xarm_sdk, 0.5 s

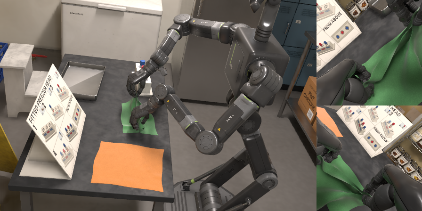R 497 -97 83, 7 4 -100, 91 41 8, 1, tips 15 30 124, 20 45 124, 4 47 125, -12 47 122, -28 49 110. L 459 58 18, -9 0 -100, -100 2 9, 0, tips 16 -45 120, 20 -60 123, 5 -59 123, -13 -60 122, -28 -62 109. Base. Camera 566 1407 1033, -11 -83 -55, -99 4 14
right.set_servo_cartesian([496.8, -97.0, 82.6, 175.5, -0.2, 114.6])
right.set_gripper_position(9)
right.move_thumb(15.2, 30.1, 124.1)
right.move_index(20.3, 45.3, 123.8)
right.move_middle(4.5, 47.0, 125.1)
right.move_ring(-12.3, 47.4, 121.8)
right.move_little(-28.0, 48.6, 109.5)
left.set_servo_cartesian([458.5, 58.2, 17.7, 175.1, 0.1, -91.0])
left.set_gripper_position(0)
left.move_thumb(16.4, -44.6, 120.0)
left.move_index(20.4, -59.6, 123.4)
left.move_middle(4.7, -59.0, 123.4)
left.move_ring(-12.6, -60.3, 121.9)
left.move_little(-27.9, -62.0, 109.2)
base.move(0.0, 0.0, 0.0)

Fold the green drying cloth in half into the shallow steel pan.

right.set_servo_cartesian([496.9, -97.1, 82.6, 175.5, -0.2, 114.6])
right.set_gripper_position(0)
right.move_thumb(15.4, 37.5, 122.3)
right.move_index(20.1, 43.4, 123.0)
right.move_middle(4.6, 45.3, 124.2)
right.move_ring(-12.3, 47.3, 121.8)
left.set_servo_cartesian([464.4, 58.0, 18.5, 172.9, 0.5, -91.0])
left.move_thumb(16.6, -45.1, 120.6)
left.move_index(20.8, -54.3, 123.2)
left.move_middle(4.7, -56.0, 123.8)
left.move_ring(-12.6, -55.3, 122.0)
left.move_little(-27.0, -57.6, 109.2)
base.move(0.0, -0.1, 0.0)
